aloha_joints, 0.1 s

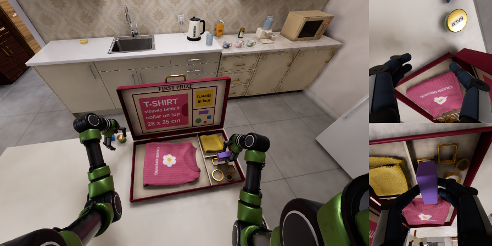R joints 19 -1 120 26 -85 168, 477 -273 100, -2 25 -97, -100 -7 0, 28, tips 0 -25 145, 12 19 146, -12 19 147. L joints 16 21 99 30 -92 138, 604 317 138, 0 0 -100, 82 -57 0, 76, tips 0 47 146, 12 -46 147, -12 -46 147. Torso joints 616. Base. Head -6 49. Camera 112 -7 819, 65 -7 -75, -10 -100 0
[0.287, 0.368, 1.735, 0.527, -1.613, 2.408, 0.60, 0.000, 0.047, 0.146, 0.012, -0.046, 0.147, -0.012, -0.046, 0.147, 0.334, -0.018, 2.102, 0.451, -1.488, 2.931, 0.22, 0.000, -0.025, 0.145, 0.012, 0.019, 0.146, -0.012, 0.019, 0.147, 0.616, 0.000, 0.000, 0.000, -0.099, 0.851]

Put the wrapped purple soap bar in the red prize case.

[0.304, 0.415, 1.648, 0.504, -1.549, 2.426, 0.61, 0.000, 0.048, 0.146, 0.012, -0.046, 0.147, -0.012, -0.046, 0.147, 0.315, -0.028, 2.098, 0.441, -1.466, 2.940, 0.10, 0.000, -0.018, 0.143, 0.012, 0.012, 0.144, -0.012, 0.014, 0.145, 0.616, 0.000, 0.000, 0.000, -0.098, 0.851]
